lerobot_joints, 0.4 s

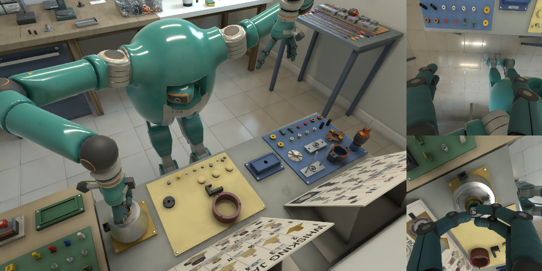R joints 114 91 -85 106 -77 85 59, 488 -341 107, 0 -1 -100, -94 33 0, 5, tips 0 -13 129, 12 11 130, -12 7 129. L joints 110 116 -39 135 -43 108 -32, 259 314 274, 0 0 -100, 0 -100 0, 126, tips 0 75 145, 12 -74 147, -12 -74 147. Torso joints 390. Base. Camera 849 -295 709, -61 32 -72, 46 89 1
{"right_j1.pos": 114.0, "right_j2.pos": 90.7, "right_j3.pos": -84.9, "right_j4.pos": 106.0, "right_j5.pos": -77.2, "right_j6.pos": 84.8, "right_j7.pos": 59.0, "right_grip.pos": 4, "right_thumb_x.pos": 0.0, "right_thumb_y.pos": -12.8, "right_thumb_z.pos": 129.2, "right_index_x.pos": 11.5, "right_index_y.pos": 11.4, "right_index_z.pos": 130.5, "right_middle_x.pos": -11.5, "right_middle_y.pos": 6.6, "right_middle_z.pos": 129.3, "left_j1.pos": 110.2, "left_j2.pos": 116.0, "left_j3.pos": -38.6, "left_j4.pos": 134.8, "left_j5.pos": -42.7, "left_j6.pos": 107.9, "left_j7.pos": -31.5, "left_grip.pos": 100, "left_thumb_x.pos": 0.0, "left_thumb_y.pos": 75.1, "left_thumb_z.pos": 145.4, "left_index_x.pos": 11.5, "left_index_y.pos": -74.0, "left_index_z.pos": 146.6, "left_middle_x.pos": -11.5, "left_middle_y.pos": -74.0, "left_middle_z.pos": 146.6, "t1.pos": 390.2, "forward.pos": 0.0, "left.pos": 0.0, "turn_left.pos": 0.0}

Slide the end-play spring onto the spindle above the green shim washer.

{"right_j1.pos": 113.2, "right_j2.pos": 90.6, "right_j3.pos": -85.1, "right_j4.pos": 106.3, "right_j5.pos": -77.7, "right_j6.pos": 83.9, "right_j7.pos": 59.1, "right_grip.pos": 4, "right_thumb_x.pos": 0.0, "right_thumb_y.pos": -13.8, "right_thumb_z.pos": 129.2, "right_index_x.pos": 11.5, "right_index_y.pos": 12.4, "right_index_z.pos": 130.5, "right_middle_x.pos": -11.5, "right_middle_y.pos": 7.6, "right_middle_z.pos": 129.3, "left_j1.pos": 110.2, "left_j2.pos": 116.0, "left_j3.pos": -38.6, "left_j4.pos": 134.8, "left_j5.pos": -42.7, "left_j6.pos": 107.9, "left_j7.pos": -31.5, "left_grip.pos": 100, "left_thumb_x.pos": 0.0, "left_thumb_y.pos": 75.1, "left_thumb_z.pos": 145.4, "left_index_x.pos": 11.5, "left_index_y.pos": -74.0, "left_index_z.pos": 146.6, "left_middle_x.pos": -11.5, "left_middle_y.pos": -74.0, "left_middle_z.pos": 146.6, "t1.pos": 390.2, "forward.pos": 0.0, "left.pos": 0.0, "turn_left.pos": 0.0}
